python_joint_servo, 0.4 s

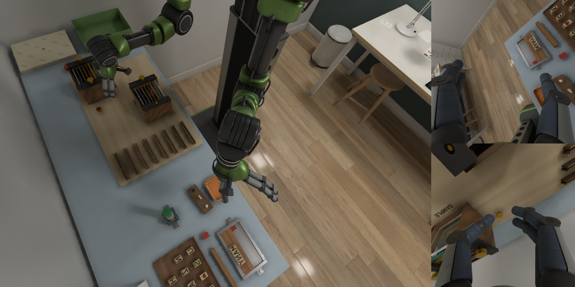R joints -16 4 100 -30 -112 -53, 511 -149 141, 30 10 -95, 41 89 23, 30, tips 0 -24 145, 12 23 147, -12 23 147. L joints 38 0 133 0 -110 91, 336 535 319, -18 68 -71, 67 -45 -59, 126, tips 0 75 145, 12 -74 147, -12 -74 147. Torso joints 751. Base. Camera 521 545 917, -30 -30 -91, -83 55 9
right.servo_j([-0.275, 0.073, 1.745, -0.521, -1.948, -0.922])
right.gripper.move(0.030)
right.move_thumb(0.000, -0.024, 0.145)
right.move_index(0.012, 0.023, 0.147)
right.move_middle(-0.012, 0.023, 0.147)
left.servo_j([0.667, -0.006, 2.319, 0.001, -1.928, 1.584])
left.gripper.move(0.126)
left.move_thumb(0.000, 0.075, 0.145)
left.move_index(0.012, -0.074, 0.147)
left.move_middle(-0.012, -0.074, 0.147)
torso.move(0.751)
base.move(0.000, 0.000, 0.000)

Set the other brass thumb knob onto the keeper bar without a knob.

right.servo_j([-0.219, 0.267, 1.394, -0.432, -1.944, -0.607])
right.move_thumb(0.000, -0.023, 0.145)
right.move_index(0.012, 0.022, 0.147)
right.move_middle(-0.012, 0.024, 0.147)
